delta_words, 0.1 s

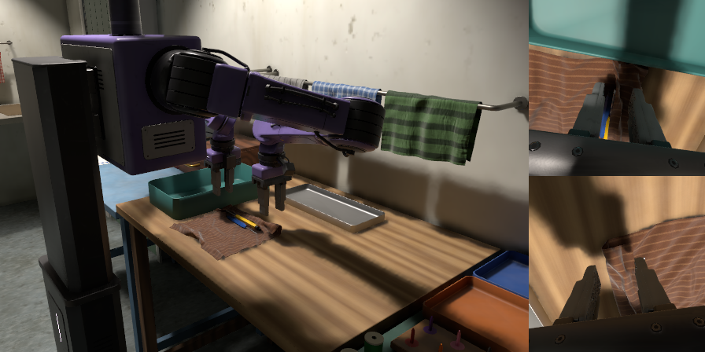R 16 461 1110, 0 100 0, -79 0 -61, 42. L -125 454 1238, -4 100 6, 79 0 61, 31. Base. Camera 536, 0 32 95, 100 1 0

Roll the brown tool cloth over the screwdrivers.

R right 0 L left 1 down 5 away 1 ccw 1 B500500500
